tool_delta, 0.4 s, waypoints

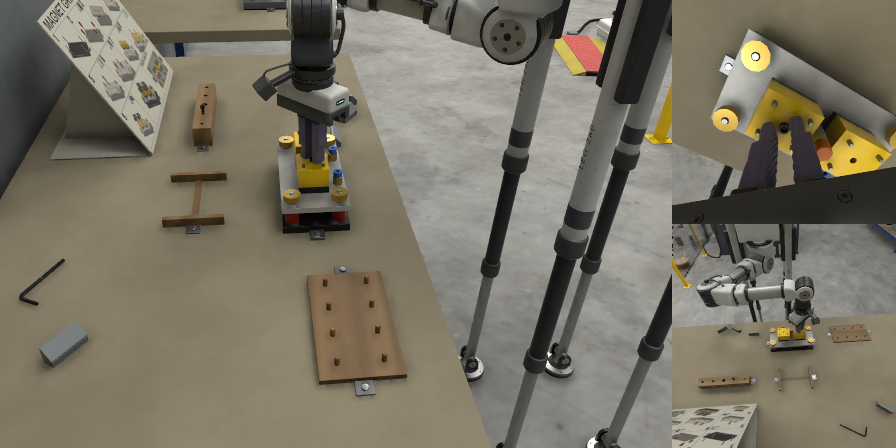R -29 499 895, 0 100 0, -75 0 66, 14. Base. Camera 608, 1 58 81, 100 -2 0

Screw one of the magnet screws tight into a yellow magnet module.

R500500500500500500486 B501500500
